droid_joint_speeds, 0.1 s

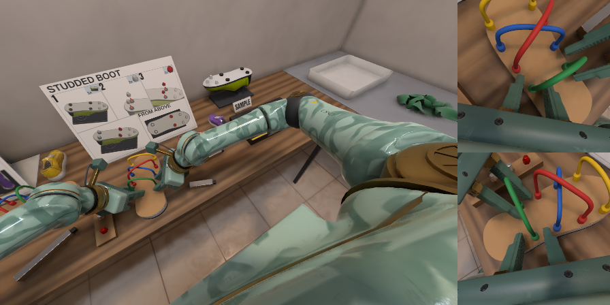R joints 76 32 -96 106 63 -42 30, 477 20 852, 28 64 -72, 92 -40 1, 30. L joints 72 44 -88 111 70 -58 37, 492 93 842, 34 -44 -83, -79 -61 0, 31. Torso joints 300. Base. Camera 144 -41 1328, 52 -33 -79, -54 -84 0

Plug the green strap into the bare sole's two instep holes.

[0.04, 0.09, 0.01, 0.11, 0.04, -0.04, 0.02, 0.73, 0.06, 0.12, 0.02, 0.13, 0.09, -0.04, 0.00, 0.72, 0.000, 0.000, 0.000, 0.00]
